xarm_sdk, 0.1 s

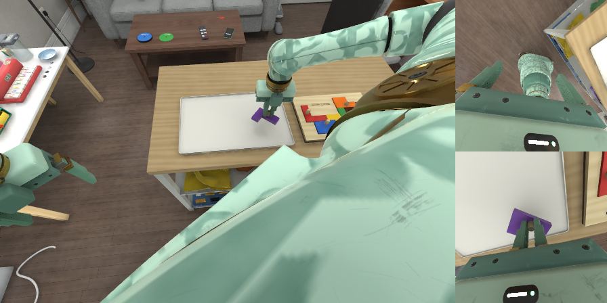R 333 -429 84, 0 1 -100, -66 -75 0, 12. L 389 143 237, 0 0 -100, 0 -100 0, 110. Head -41 62. Camera 109 -43 588, 35 -31 -88, -66 -75 0
right.set_servo_cartesian([333.0, -429.5, 83.8, -179.7, 0.3, -41.5])
right.set_gripper_position(96)
left.set_servo_cartesian([388.6, 142.5, 236.6, 180.0, 0.1, 0.0])
left.set_gripper_position(850)
head.move(-41.3, 62.0)

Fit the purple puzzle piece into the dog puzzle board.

right.set_servo_cartesian([302.4, -480.7, 83.2, -180.0, 0.3, -64.1])
right.set_gripper_position(4)
left.set_servo_cartesian([388.6, 142.5, 236.7, 180.0, 0.0, 0.1])
